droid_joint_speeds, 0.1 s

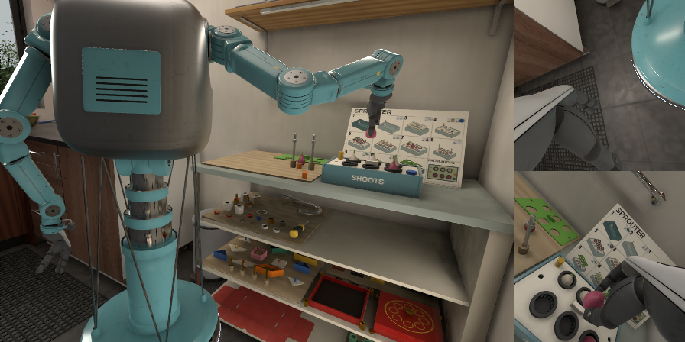R joints -46 32 99 84 79 -84 -39, 20 -724 947, 1 0 -100, 86 -51 1, 15, tips 15 26 125, 15 68 126, 6 44 66. L joints -17 27 -38 58 -10 -25 49, 28 340 444, -54 17 -83, -84 -1 54, 96, tips 15 12 123, 21 -106 124, 4 -106 125. Torso joints 293. Base. Camera -840 -263 1007, 97 -9 -23, -9 -100 4

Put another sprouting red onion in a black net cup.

[0.23, -0.06, -0.28, -0.37, -0.07, 0.23, -0.46, 1.00, 0.000, 0.000, 0.000, 0.000, 0.000, 0.000, 0.000, 0.000, 0.000, 0.00, 0.00, 0.00, 0.00, 0.00, 0.00, 0.00, 0.00, 0.000, 0.000, 0.000, 0.000, 0.000, 0.000, 0.000, 0.000, 0.000, 0.000, 0.000, 0.000, 0.00]
